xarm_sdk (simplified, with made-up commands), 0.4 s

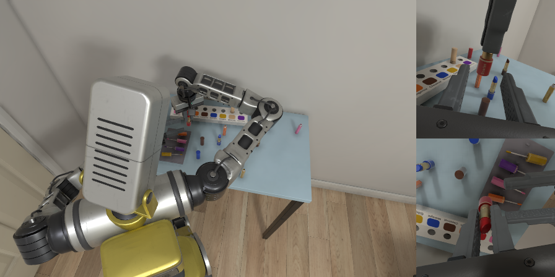R 394 -262 187, 0 0 -100, -10 99 0, 14. L 393 -223 149, -2 -100 0, -100 2 0, 40. Base. Camera -216 -89 999, 50 -22 -84, -35 -94 3
right.set_servo_cartesian([394.3, -262.4, 186.7, -179.9, 0.2, -174.1])
right.set_gripper_position(106)
left.set_servo_cartesian([393.4, -223.1, 149.3, 61.7, -89.7, 27.0])
left.set_gripper_position(309)
base.move(0.0, 0.0, 0.0)

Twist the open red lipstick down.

right.set_servo_cartesian([393.5, -229.0, 189.2, -180.1, 0.1, -146.1])
right.set_gripper_position(79)
left.set_servo_cartesian([393.3, -222.9, 149.2, 62.8, -89.7, 25.9])
